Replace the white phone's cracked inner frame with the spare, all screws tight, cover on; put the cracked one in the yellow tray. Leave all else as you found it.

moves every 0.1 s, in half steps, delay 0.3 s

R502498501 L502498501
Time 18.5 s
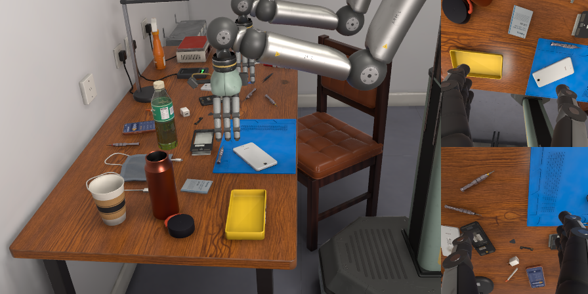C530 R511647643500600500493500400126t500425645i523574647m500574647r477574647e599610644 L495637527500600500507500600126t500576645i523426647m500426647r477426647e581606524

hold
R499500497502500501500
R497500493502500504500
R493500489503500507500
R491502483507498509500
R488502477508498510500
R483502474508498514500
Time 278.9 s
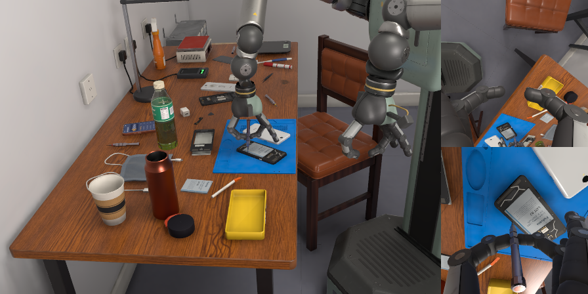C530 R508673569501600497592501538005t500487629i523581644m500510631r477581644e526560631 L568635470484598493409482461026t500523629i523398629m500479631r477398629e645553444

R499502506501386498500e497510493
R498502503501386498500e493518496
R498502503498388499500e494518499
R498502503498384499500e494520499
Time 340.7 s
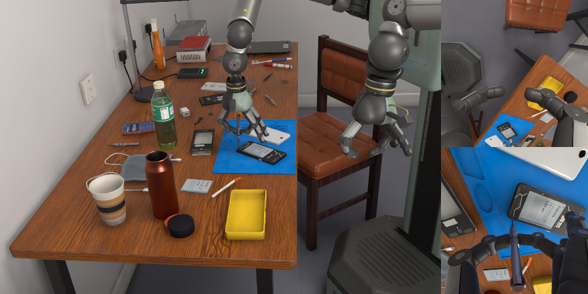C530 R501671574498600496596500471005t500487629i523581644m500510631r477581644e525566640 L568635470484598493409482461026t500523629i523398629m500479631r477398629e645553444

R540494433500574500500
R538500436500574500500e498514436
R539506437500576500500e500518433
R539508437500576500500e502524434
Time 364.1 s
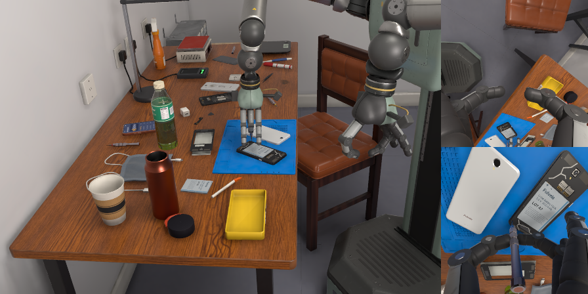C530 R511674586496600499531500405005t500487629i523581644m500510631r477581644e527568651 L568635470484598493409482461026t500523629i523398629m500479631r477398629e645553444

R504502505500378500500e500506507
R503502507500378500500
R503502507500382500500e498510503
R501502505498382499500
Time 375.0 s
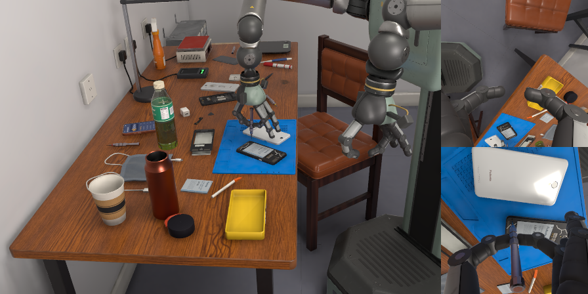C530 R511672586497600497574500433005t500487629i523581644m500510631r477581644e526575655 L568635470484598493409483461026t500523629i523398629m500479631r477398629e645553444

R496498502500618500500
R498498503502620501500e498492485
R500498504502618501500e499486483
R500496504499618502500
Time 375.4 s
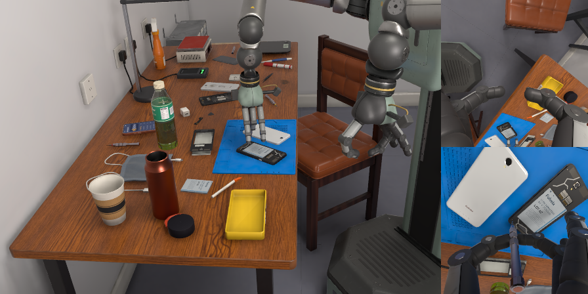C530 R510672586496600501483500402005t500487629i523581644m500510631r477581644e526574653 L568635470484598493409483461026t500523629i523398629m500479631r477398629e645553444

R500498504499618502500e497512498
R501500505500612500500
R501498503500570500500
R501500503500526500500
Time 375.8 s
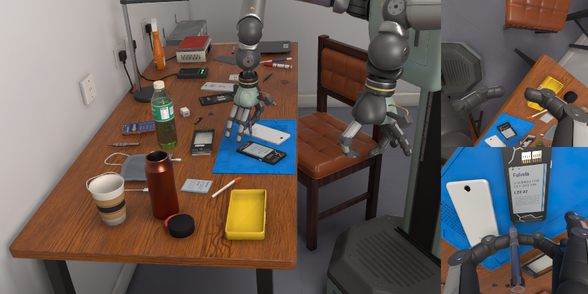C530 R509672587498600504412500452005t500487629i523581644m500510631r477581644e525573651 L568635470484598493409482461026t500523629i523398629m500479631r477398629e645553444

hold
hold
R502506501
R503514502
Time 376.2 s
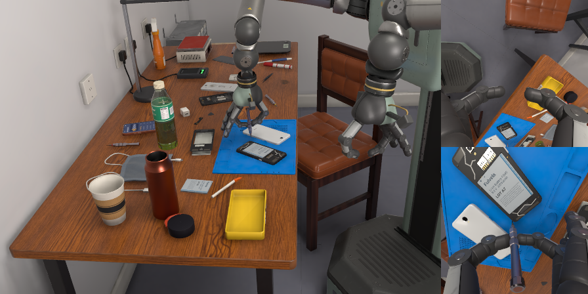C530 R509672587499600504402500481005t500487629i523581644m500510631r477581644e525575651 L568635470484598493409483461026t500523629i523398629m500479631r477398629e645553444

R503512502
R502502501502492501500
R503502499502450501500e500490493
R503502499500406500500
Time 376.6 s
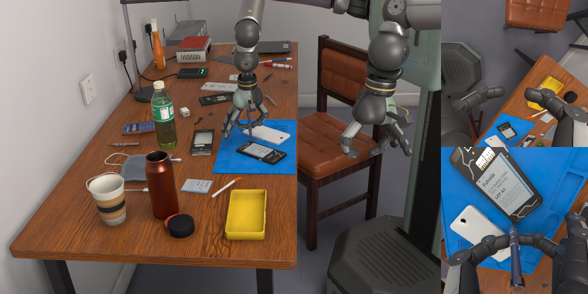C530 R509674587499600504402500481005t500487629i523581644m500510631r477581644e525576651 L568635470484598493409482461026t500523629i523398629m500479631r477398629e645553444

R503502499501384498500e502484497
R503502499501380498500
R505502499500380500500
R504502500500380500500e504486505
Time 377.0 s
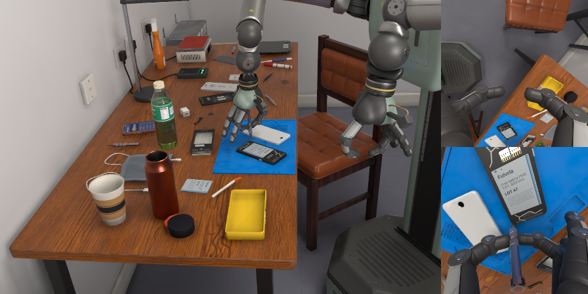C530 R509674586497600503428500431005t500487629i523581644m500510630r477581644e525573650 L568635470484598493409483461026t500523629i523398629m500479631r477398629e645553444

R504502500498380499500
R506502501500378500500e504486505
R507502504500378500500
R505502503500380500500e504484500
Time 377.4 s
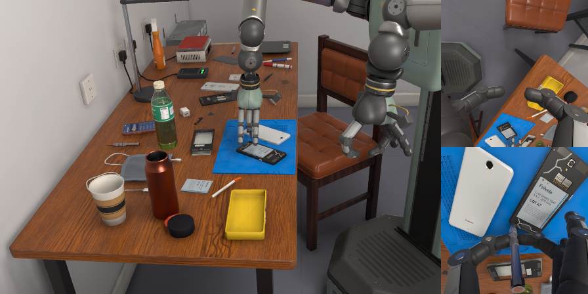C530 R510674586495600500508500400005t500487629i523581644m500510631r477581644e526570652 L568635470484598493409482461026t500523629i523398629m500479631r477398629e645553444

R505502503501382498500
R504502505500378500500
R504502505500378500500
R503502507500380500500e500500500
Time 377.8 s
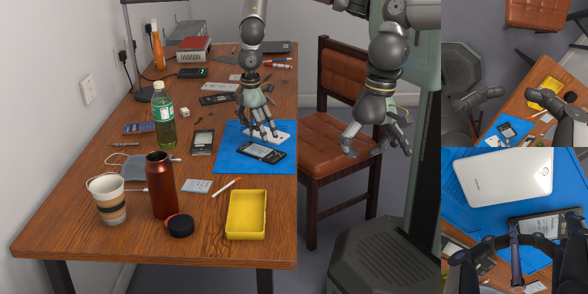C530 R511674586497600497583500444005t500487629i523581644m500510631r477581644e527567652 L568635470484598493409482461026t500523629i523398629m500479631r477398629e645553444

R501502505500382500500
R501502505500380500500e497510498
R500502504500380500500e494516494
R499502506501380498500m500467467e494512494
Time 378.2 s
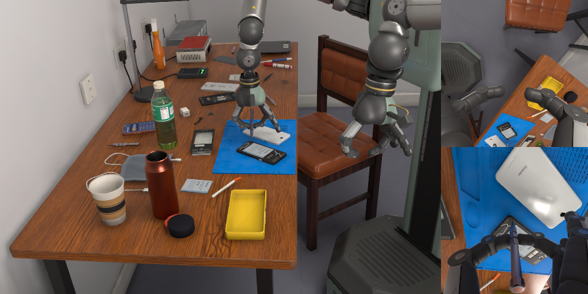C530 R512674587501600496595501530005t500487629i523581644m500510630r477581644e528566653 L568635470484598493409482461026t500523629i523398629m500479631r477398629e645553444

R499502506501382498500e494512494
R500502504500380500500
R498502503500380500500e495506488
R496502502500380500500e494510490
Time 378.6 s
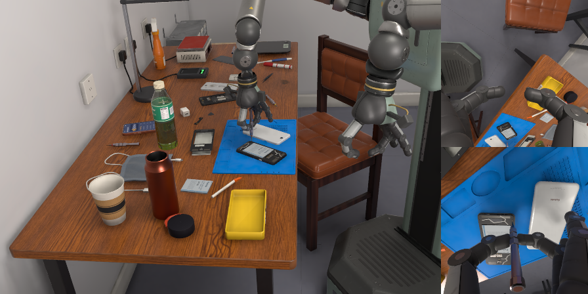C530 R511674587504600499537500593005t500487629i523581644m500510631r477581644e527568652 L568635470484598493409482461026t500523629i523398629m500479631r477398629e645553444

R497502501500380500500
R497502501500380500500
R498502499500378500500
R500502500500388500500e503478476
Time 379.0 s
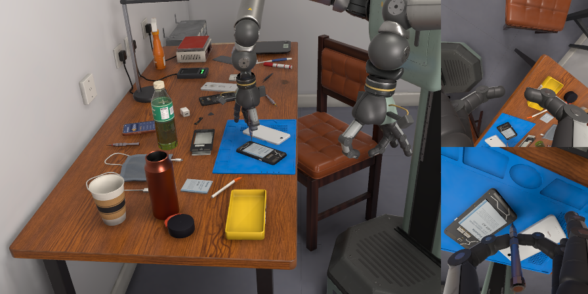C530 R510674588503600502451500587005t500487629i523581644m500510631r477581644e526568650 L568635470484598493409482461026t500523629i523398629m500479631r477398629e645553444

R500502500500430500500
R501502503500474500500
hold
hold
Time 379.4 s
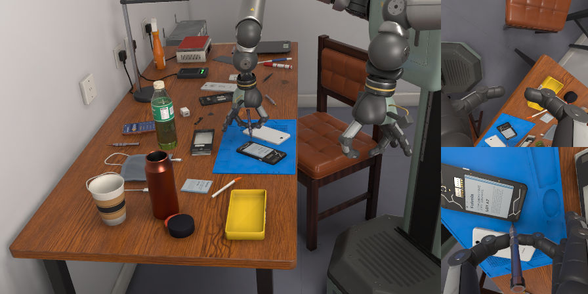C530 R510674587501600504405499531005t500487629i523581644m500510631r477581644e527564646 L568635470484598493409483461026t500523629i523398629m500479631r477398629e645553444

R502494501
R502486501500508500500
R502486501500550500500
R502494504500594500500
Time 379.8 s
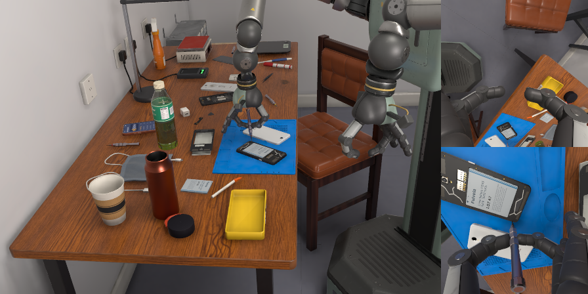C530 R510673588501600504404500529005t500487629i523581644m500510631r477581644e527564646 L568635470484598493409482461026t500523629i523398629m500479631r477398629e645553444

R504498505500614500500
R505498503500618500500
R506500501500618500500e498518515
R506500501500618500500
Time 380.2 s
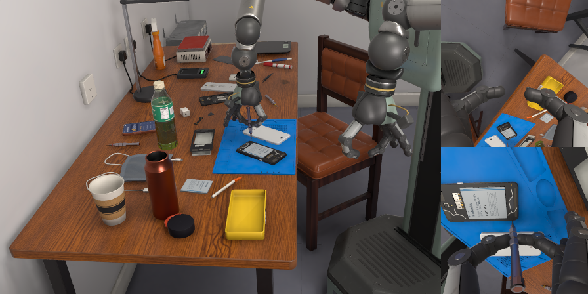C530 R510672588503600503436500577005t500487629i523581644m500510631r477581644e527567650 L568635470484598493409482461026t500523629i523398629m500479631r477398629e645553444

R505498499500618500500
R504498500502618501500
R505500499502618501500e499516506
R504500498500618500500
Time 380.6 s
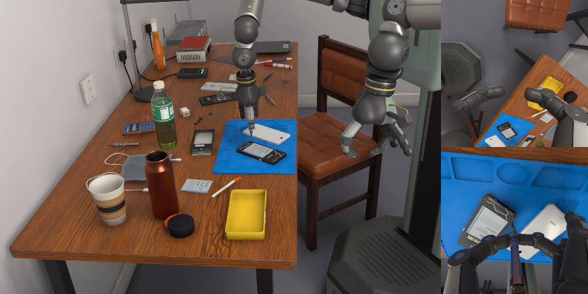C530 R511672588504600499520500598005t500487629i523581644m500510631r477581644e527571654 L568635470484598493409482461026t500523629i523398629m500479631r477398629e645553444

R502498497500618500500
R502498497500618500500e499516506
R502498497500618500500
R499498497499618502500e499506495
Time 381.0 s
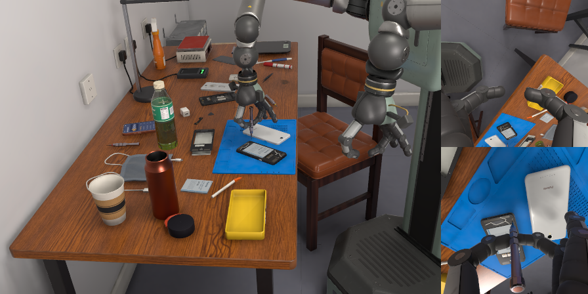C530 R511672587501600496593500536005t500487629i523581644m500510631r477581644e527575657 L568635470484598493409483461026t500523629i523398629m500479631r477398629e645553444

R499500497502620501500e498488492
R501498498500618500500
R498498499500618500500e498492485
R497498501500618500500e498484480
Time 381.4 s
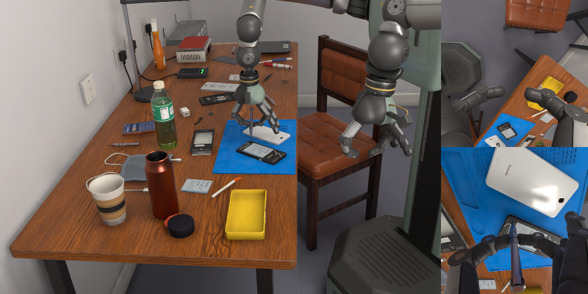C530 R511672586498600496592500460005t500487629i523581644m500510631r477581644e526576656 L568635470484598493409482461026t500523629i523398629m500479631r477398629e645553444

R497496501500618500500
R499498502500618500500e497494482
R499500502500618500500e497492482
R496498502502620501500e496496484
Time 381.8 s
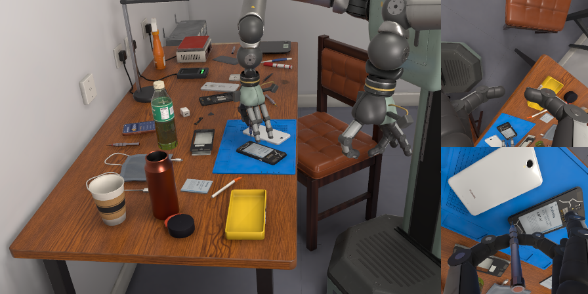C530 R510672586496600499516500401005t500487629i523581644m500510631r477581644e526574654 L568635470484598493409482461026t500523629i523398629m500479631r477398629e645553444

R498498503502620501500e497492482
R500498504499618502500e499494490
R501498505499618502500
R501500505500610500500
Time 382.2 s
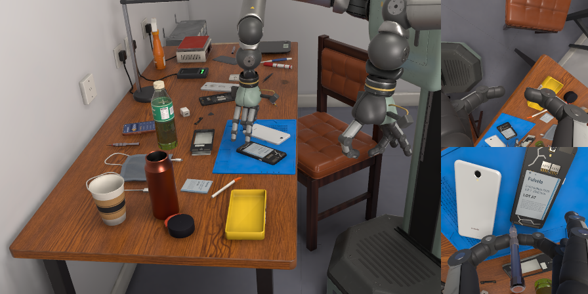C530 R509672586496600503442500419005t500487629i523581644m500510631r477581644e525572651 L568635470484598493409482461026t500523629i523398629m500479631r477398629e645553444

R500500504500570500500
R501498503500526500500
hold
hold
